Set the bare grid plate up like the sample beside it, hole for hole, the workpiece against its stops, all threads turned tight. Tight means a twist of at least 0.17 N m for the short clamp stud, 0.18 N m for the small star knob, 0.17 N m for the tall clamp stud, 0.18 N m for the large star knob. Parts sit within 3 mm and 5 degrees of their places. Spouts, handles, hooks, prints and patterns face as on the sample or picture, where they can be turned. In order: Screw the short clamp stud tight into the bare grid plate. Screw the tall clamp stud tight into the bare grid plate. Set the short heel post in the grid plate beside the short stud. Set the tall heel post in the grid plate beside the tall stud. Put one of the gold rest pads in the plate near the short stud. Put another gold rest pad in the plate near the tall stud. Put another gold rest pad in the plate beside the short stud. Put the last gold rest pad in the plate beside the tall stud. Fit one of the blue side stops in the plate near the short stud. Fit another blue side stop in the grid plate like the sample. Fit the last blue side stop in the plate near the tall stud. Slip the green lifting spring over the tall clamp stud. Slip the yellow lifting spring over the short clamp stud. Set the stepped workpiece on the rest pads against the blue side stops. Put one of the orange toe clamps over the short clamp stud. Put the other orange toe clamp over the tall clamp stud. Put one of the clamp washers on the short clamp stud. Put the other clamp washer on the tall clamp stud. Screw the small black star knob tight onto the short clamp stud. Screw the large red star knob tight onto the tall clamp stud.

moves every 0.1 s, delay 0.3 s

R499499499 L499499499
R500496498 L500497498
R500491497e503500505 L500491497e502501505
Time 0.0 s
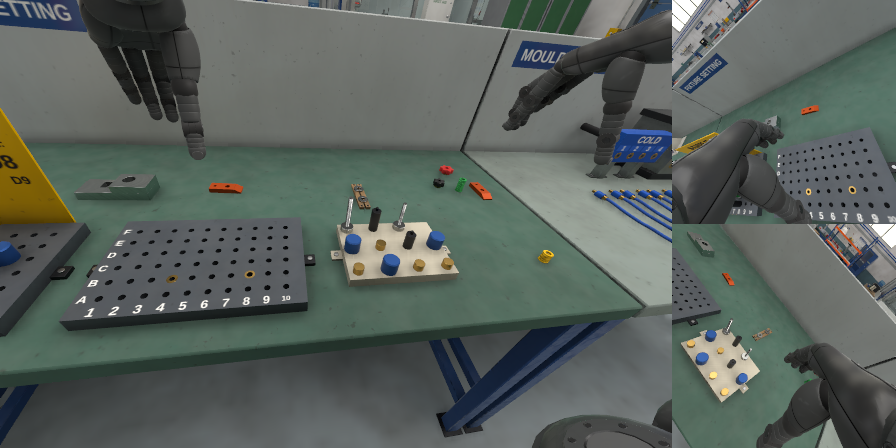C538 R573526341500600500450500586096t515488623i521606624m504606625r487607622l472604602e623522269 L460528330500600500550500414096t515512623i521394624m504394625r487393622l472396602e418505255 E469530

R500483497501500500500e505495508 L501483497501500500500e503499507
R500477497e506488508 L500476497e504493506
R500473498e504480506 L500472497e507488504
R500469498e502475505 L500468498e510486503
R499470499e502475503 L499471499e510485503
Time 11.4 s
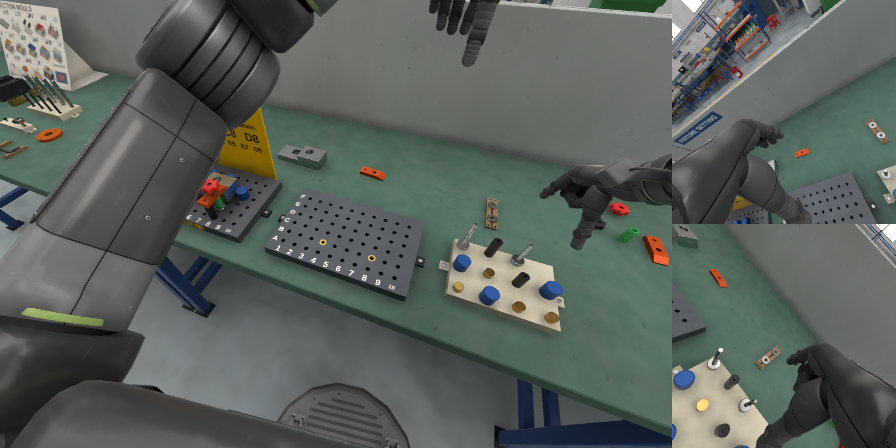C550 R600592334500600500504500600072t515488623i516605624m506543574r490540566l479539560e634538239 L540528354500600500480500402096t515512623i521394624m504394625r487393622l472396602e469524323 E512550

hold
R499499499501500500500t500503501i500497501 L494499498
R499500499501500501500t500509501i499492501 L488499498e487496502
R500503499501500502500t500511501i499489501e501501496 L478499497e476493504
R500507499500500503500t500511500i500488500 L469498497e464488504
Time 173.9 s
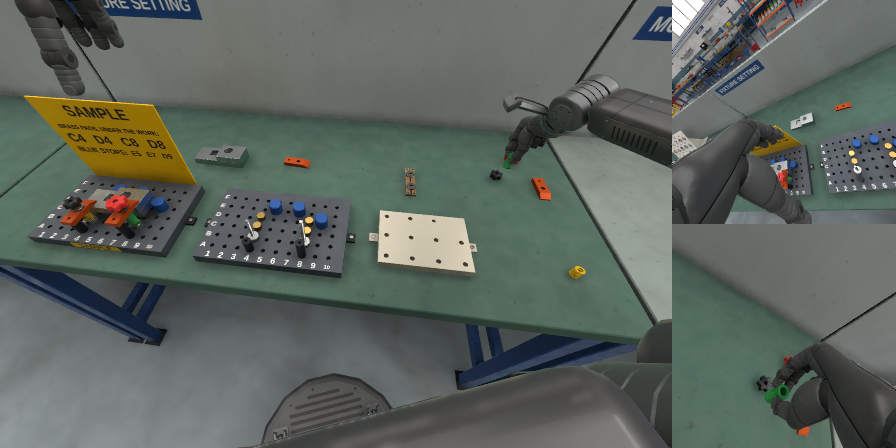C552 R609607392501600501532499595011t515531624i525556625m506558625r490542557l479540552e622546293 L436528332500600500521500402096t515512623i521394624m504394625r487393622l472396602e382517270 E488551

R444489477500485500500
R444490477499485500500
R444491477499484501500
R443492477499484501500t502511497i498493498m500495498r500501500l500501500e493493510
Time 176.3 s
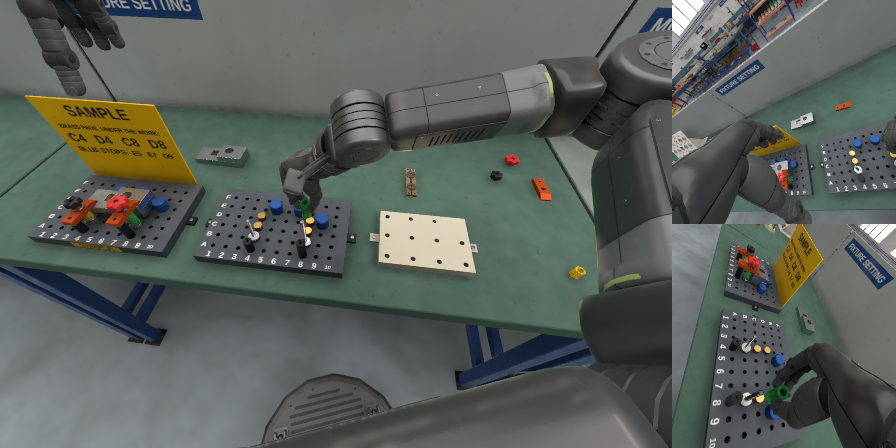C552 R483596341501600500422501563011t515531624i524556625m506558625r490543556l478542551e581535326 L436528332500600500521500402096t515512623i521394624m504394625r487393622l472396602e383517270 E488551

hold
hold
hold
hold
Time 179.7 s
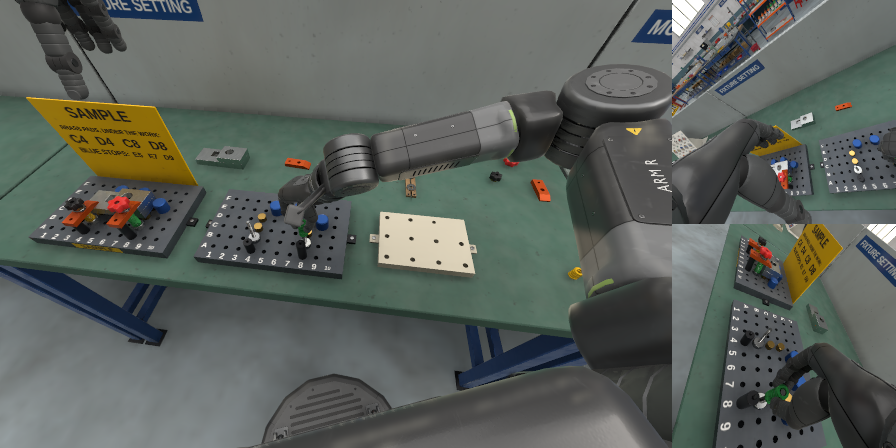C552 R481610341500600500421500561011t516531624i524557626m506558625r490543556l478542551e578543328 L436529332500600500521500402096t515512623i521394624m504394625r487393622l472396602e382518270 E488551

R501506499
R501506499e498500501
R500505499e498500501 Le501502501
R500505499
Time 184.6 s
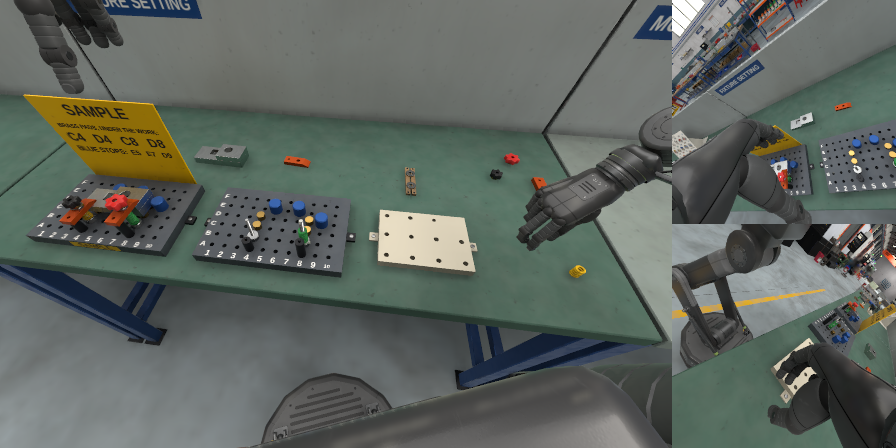C552 R598605328499600500404499473036t515521625i524573626m506572625r490540566l478539560e633552264 L436527331500600500521500402096t515512623i521394624m504394625r487393622l472396602e382517271 E488551

R548524495500488499500
R543526496500489499500
R531524497500491499500
R517520498500494499500
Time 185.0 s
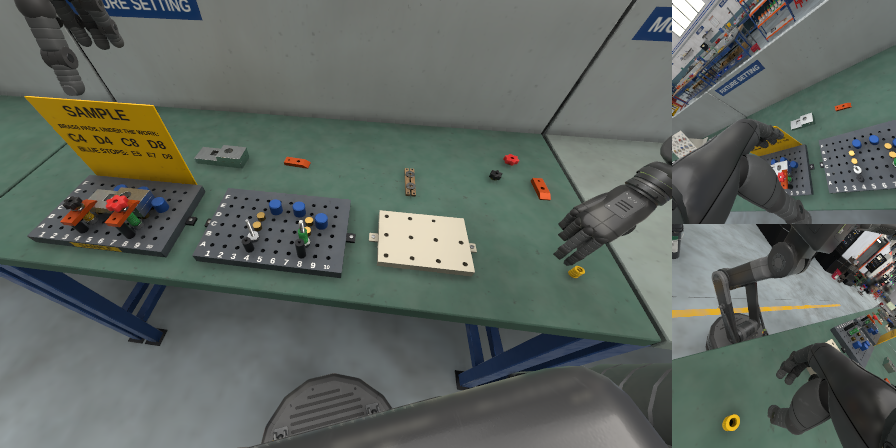C552 R621614325499600500410499456036t515521625i524573626m506572625r490540566l478539560e633552265 L436528332500600500521500402096t515512623i521394624m504394625r487393622l472396602e382517271 E488551

R506514499
hold
R499501500500500499500
hold
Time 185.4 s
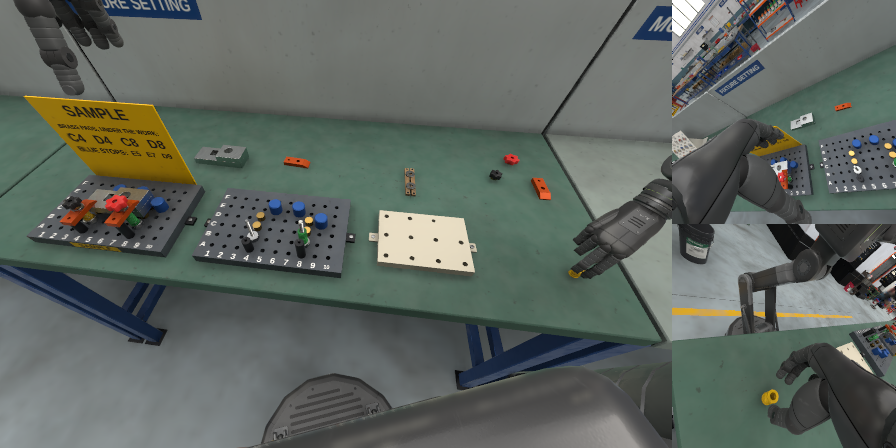C552 R632624324499600500415499447036t515521625i524573626m506572625r490540566l478539560e631552271 L436527332500600500521500402096t515512623i521394624m504394625r487393622l472396602e382517271 E488551

hold
hold
hold
R497498500
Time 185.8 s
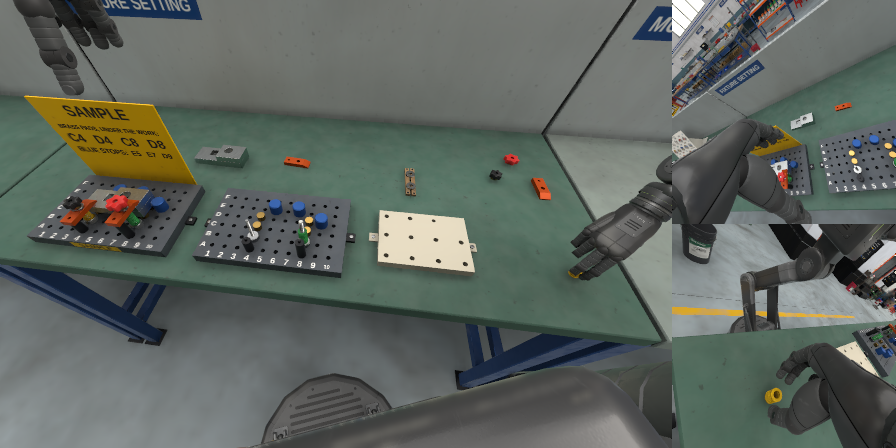C552 R632625324500600500416500446036t515521625i524573626m506572625r490540566l478539560e631552272 L436527332500600500521500402096t515512623i521394624m504394625r487393622l472396602e382517271 E488551

hold
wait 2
R499506500t500504500i500496500m500497500
R499513500t500506500i500494500m500495500
R499514500i500494500m500495500
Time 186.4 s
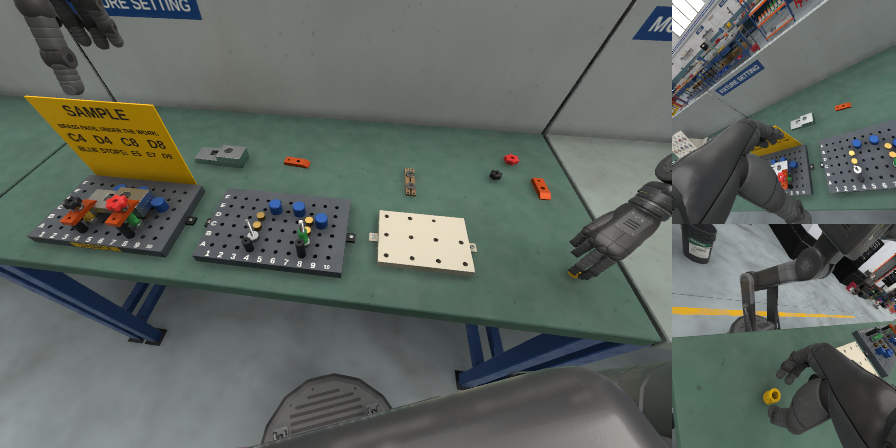C552 R632625324500600500416500446036t515521625i524573626m506572625r490540566l478539560e631552272 L436527332500600500521500402096t515512623i521394624m504394625r487393622l472396602e382517271 E488551

R499509500t500505500i500494500m500495500
R499504500t500505500i500494500m500495500
Rt500505500i500494500m500495500
Rt500505500i500493500m500495500
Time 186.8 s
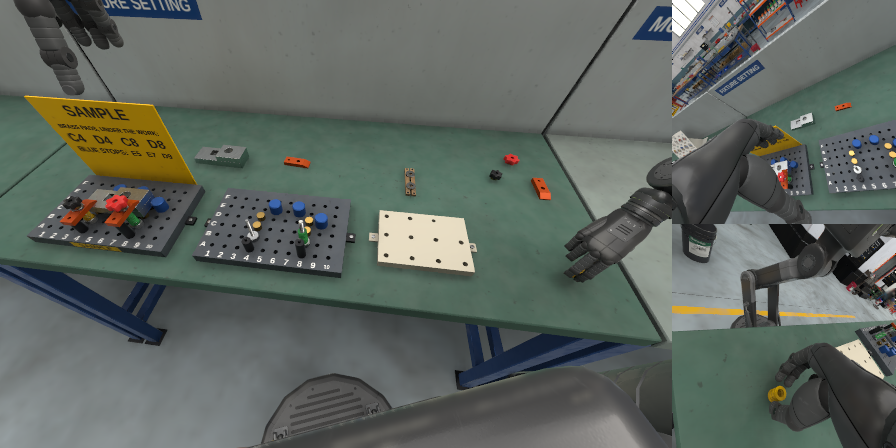C552 R632629324500600500416500446026t515526625i524567626m506568625r490540566l478539560e631552274 L436527332500600500521500402096t515512623i521394624m504394625r487393622l472396602e382517271 E488551

Rt500505500i500493500m500495500
Rt500503500m500494500
Rt500502499i499497499m500499499
Rt501508497i499496498m500498498r500500499l500501499
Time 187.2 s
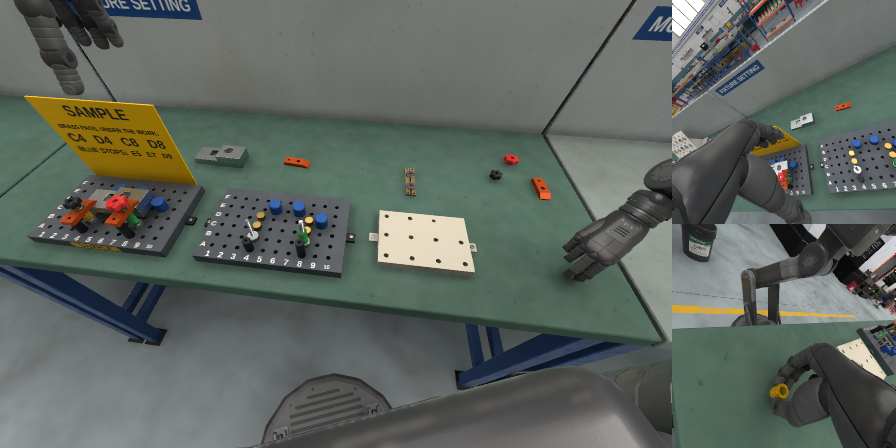C552 R632630324500600500416500446015t515531625i524561626m506562626r490540566l478539560e631552274 L436527332500600500521500402096t515512623i521394624m504394625r487393622l472396602e382517271 E488551

Rt502514495i499494497m500496497r500500497l501501498
Rt502517495i498492497m500494497l501501497
Ri498491497r500500497
Rr500500497l501500498
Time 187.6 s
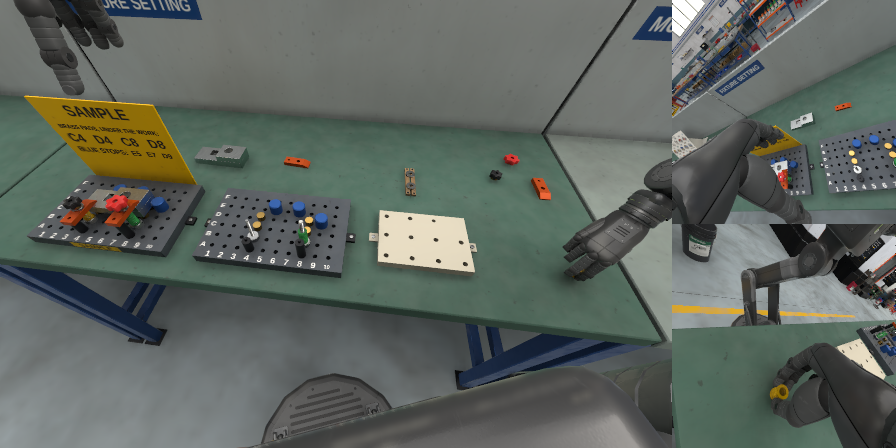C552 R632630324500600500416500446012t514532624i524558626m506560625r490540566l478539559e631552274 L436527332500600500521500402096t515512623i521394624m504394625r487393622l472396602e382517271 E488551

Rt502512497i498492497m500494498r500500497l500500498
Rt502510498i498493498m500495499r500500497l500500498
Rt502510497r500500497l500500498
Ri499493498m500496498r500501497l500501498
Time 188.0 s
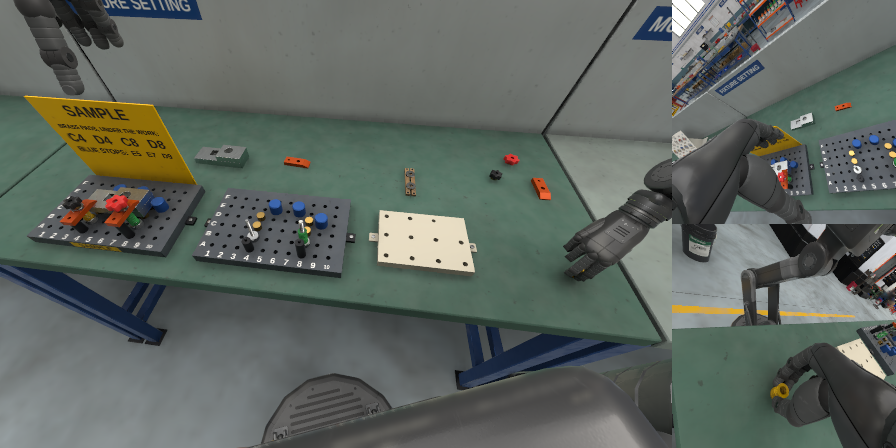C552 R632630324500600500416500446010t514534624i524558626m506560625r490540562l479540556e631552274 L436527332500600500521500402096t515512623i521394624m504394625r487393622l472396602e382517271 E488551

R499494500l500501498
R499485500
R491475501500501500500r500501498l500501498
R477468502500502500500
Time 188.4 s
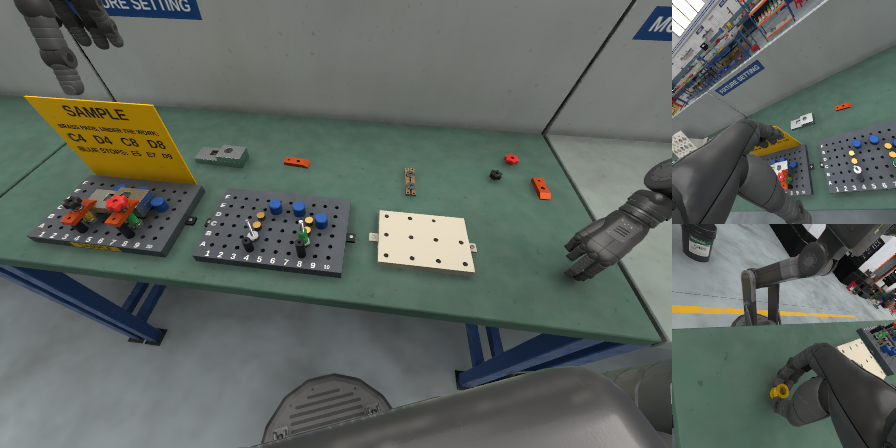C552 R632630324500600500416500446011t514533624i524558626m506560625r490540559l478540553e631552274 L436527332500600500521500402096t515512623i521394624m504394625r487393622l472396602e382517271 E488551

R462466504500502500500
R452469504500503500500t503511497r500502499
R446475505500503500500
R443480506500503500500t503513496i498492497m499495498
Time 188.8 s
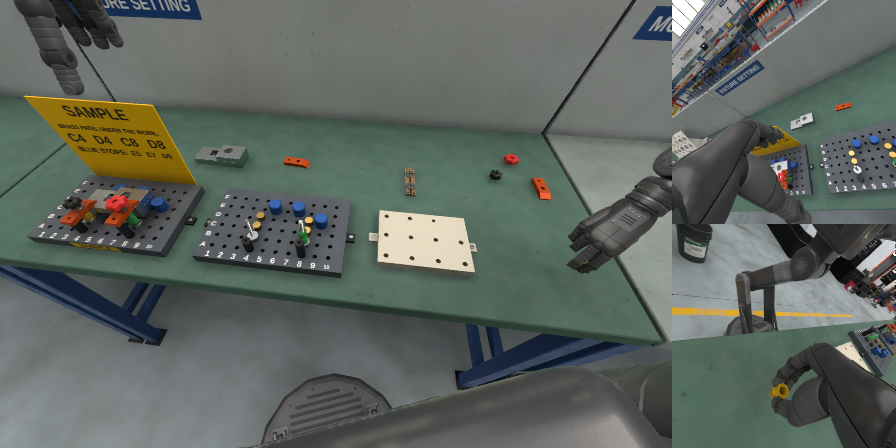C552 R626620325500600500415500448011t514533624i525558626m506560625r490541556l478541551e632552271 L436527332500600500521500402096t515512623i521394624m504394625r487393622l472396602e382517271 E488551

R441483507500503500500t503514496i498491497m499494498
R441485507500504501500t503515496
R440486506500504501500
R440487506500503501500
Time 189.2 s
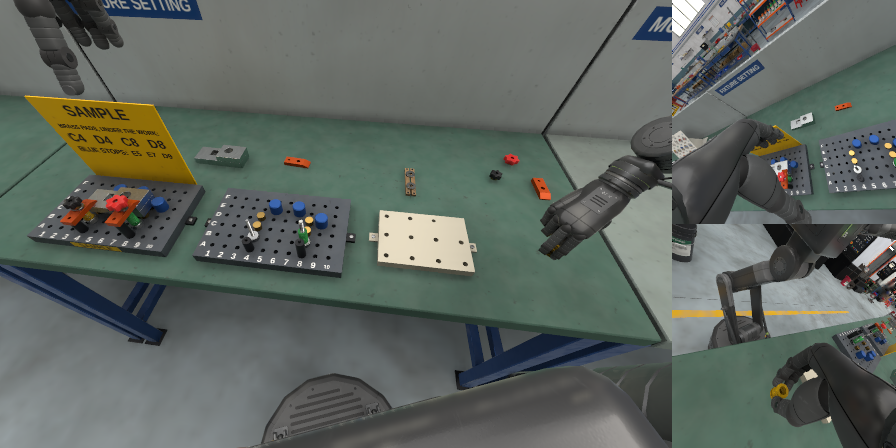C552 R606611327501600500413501451011t515533624i525558626m506560625r490543556l478541551e632552268 L436527332500600500521500402096t515512623i521394624m504394625r487393622l472396602e382517271 E488551

R440488506500503500500t502514495i497490496
R440490506500503500500e492492526 Le500500500
R440491506500504501500
R440491507500503501500
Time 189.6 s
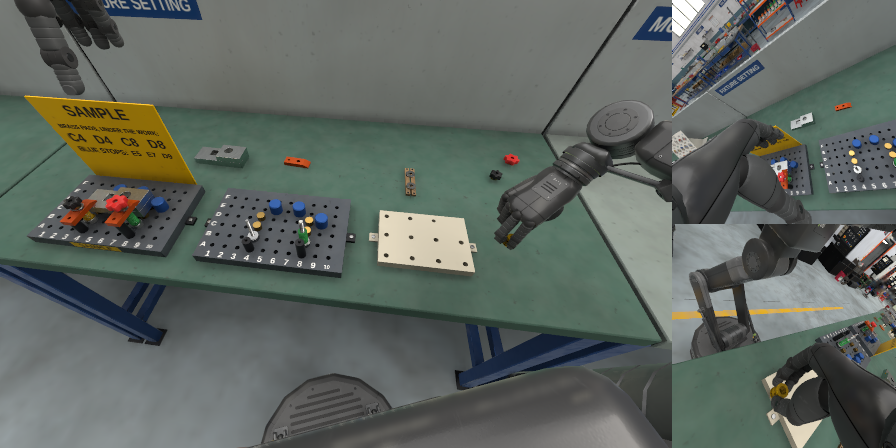C552 R585607329501600500411501455010t515534625i525558626m505559625r490543556l478541551e631551273 L436527332500600500521500402096t515512623i521394624m504394625r487393622l472396602e382517271 E488551

R440492506500503501500
R440492506500503500500
R440493506500504500500
R439494506501504501500e474489537
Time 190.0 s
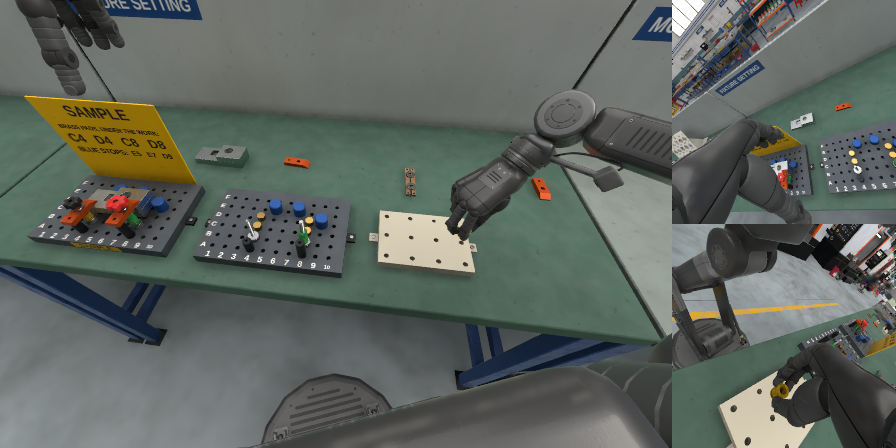C552 R560603332501600500409500459010t515533624i524558626m505559625r490543556l478541551e627548284 L436528332500600500521500402096t515512623i521394624m504394625r487393622l472396602e382517271 E488551

R440494506501503501500e471488537
R440495506501503501500e467488537
R440495507500503501500e463491537
R440496506500504500500e460490535
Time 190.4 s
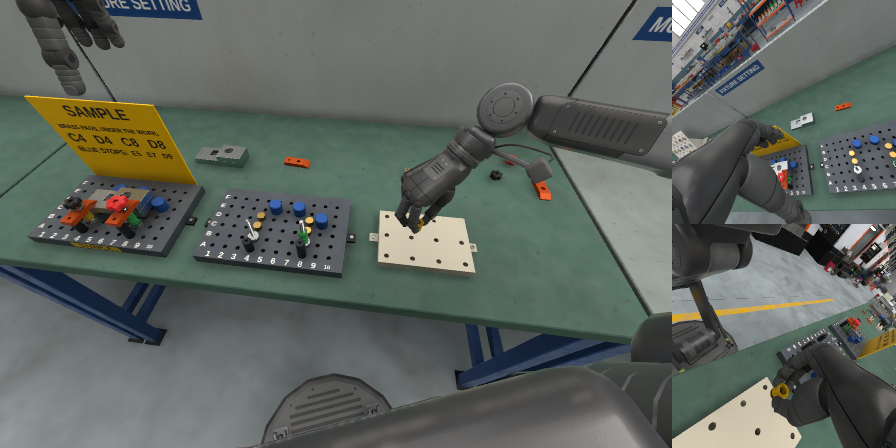C552 R536601335501600500407500463010t515533624i524558626m505559625r490543556l478541551e619544299 L436528332500600500521500402096t515512623i521394624m504394625r487393622l472396602e382517271 E488551

R440496506501503500500e457491533
R440497506501503500500e455491530
R439497506501503501500e453492527
R440498506501504501500e450493524
